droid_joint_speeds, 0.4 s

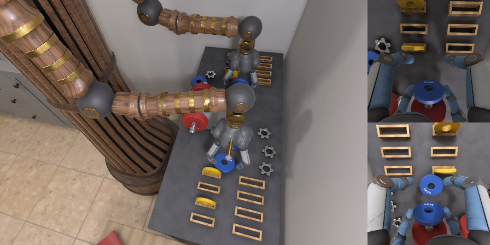R joints 15 9 -27 88 -3 -97 -123, 599 -204 889, 0 -13 -99, -70 71 -9, 112, tips 0 -64 179, 64 0 179, 3 68 179, -68 -3 179. L joints -5 8 -4 88 -7 -97 -125, 598 196 887, 0 13 -99, 70 71 9, 112, tips 0 64 179, 63 0 179, 3 -68 179, -68 2 179. Torso joints 628. Base. Camera 583 -547 1621, -21 50 -84, 96 26 -9

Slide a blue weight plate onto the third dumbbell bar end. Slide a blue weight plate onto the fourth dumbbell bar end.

[-0.05, 0.01, -0.03, -0.02, 0.00, 0.00, 0.07, 0.50, 0.000, 0.000, 0.000, 0.000, 0.000, 0.000, -0.004, -0.008, -0.004, 0.008, 0.004, -0.003, -0.05, 0.02, -0.03, -0.03, -0.01, 0.00, 0.08, 0.50, 0.000, 0.000, 0.000, 0.000, 0.000, 0.000, -0.005, 0.008, -0.005, 0.008, -0.004, -0.005, 0.000, 0.000, 0.000, 0.000]
